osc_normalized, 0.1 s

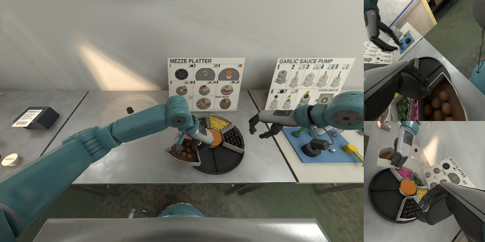R 400 -292 173, 0 -1 -100, 73 68 0, 16, tips 15 31 124, 23 62 126, 7 62 125. L 366 -62 113, -1 16 -99, -8 98 16, 0, tips 15 -39 124, 23 -53 125, 7 -52 125. Base. Head 0 52. Camera 148 0 566, 62 0 -78, 0 -100 0

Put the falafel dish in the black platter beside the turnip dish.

[0.000, 0.000, 0.000, 0.000, 0.000, 0.000, 0.66, 0.000, 0.000, 0.000, 0.000, 0.000, 0.000, 0.000, 0.000, 0.000, -0.007, -0.121, -0.003, 0.009, -0.002, -0.041, 1.00, 0.000, 0.000, 0.000, 0.000, 0.000, 0.000, 0.000, 0.000, 0.000, 0.000, 0.000, 0.000, 0.000, 0.000]
